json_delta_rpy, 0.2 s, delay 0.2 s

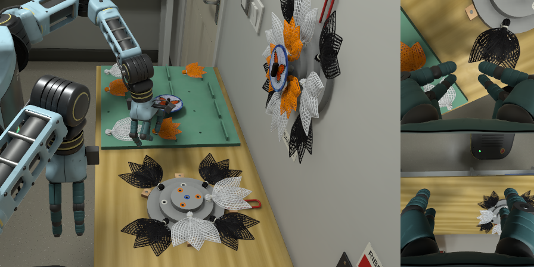R 249 -263 301, 0 0 -100, 0 100 0, 112, tips 19 -66 131, 19 66 131, -19 66 131, -19 -66 131. L 430 159 95, 16 -10 -98, -50 -87 0, 28, tips 19 22 109, 19 -22 109, -19 -27 131, -19 27 131. Base. Camera 323 -842 926, 20 76 -62, 98 -16 11

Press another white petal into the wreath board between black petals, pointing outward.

{"right": {"position": {"x": -0.1, "y": 0.3, "z": 0.1}}, "left": {"position": {"x": -34.4, "y": 37.8, "z": -8.9}, "rotation": {"roll": 0.1, "pitch": 1.0, "yaw": 8.6}}}
